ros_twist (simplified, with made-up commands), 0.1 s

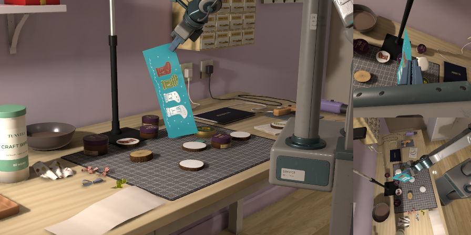R 323 612 334, 38 62 -69, 92 -15 37, 2. Camera -1199 56 516, 91 33 -25, 34 -94 1

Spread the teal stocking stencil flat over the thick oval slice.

twist: {linear: {x: -0.007, y: 0.008, z: -0.031}, angular: {x: -0.01, y: -0.01, z: 0.39}}
gripper: {position: 0.004}
